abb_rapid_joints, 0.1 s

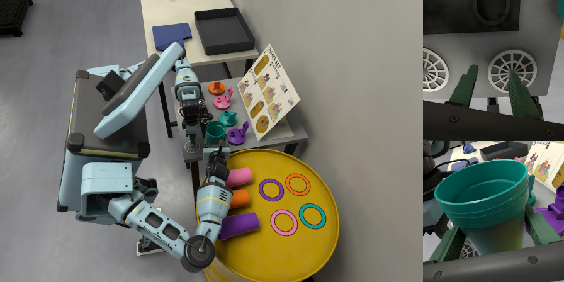R joints 97 48 -83 119 -69 14 -38, 467 -1 138, 19 96 -21, 98 -19 0, 74. L joints 118 32 -96 125 -93 85 -102, 378 94 40, 0 0 -100, -26 -97 0, 42. Torso joints 400. Base. Camera 289 -697 1078, 13 58 -80, 98 -21 1
T_ROB_R: MoveAbsJ [97.4,47.9,-83.3,118.8,-68.5,14.3,-38.1], vmax, fine, tool0;
T_ROB_R: g_MoveTo 73.8;
T_ROB_L: MoveAbsJ [118.0,31.9,-95.6,124.8,-92.7,85.1,-102.1], vmax, fine, tool0;
T_ROB_L: g_MoveTo 42.0;
Set_torso [400.5];
Set_base [0.0,0.0,0.0];

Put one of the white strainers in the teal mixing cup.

T_ROB_R: g_MoveTo 64.3;
Set_base [-0.1,0.0,0.0];
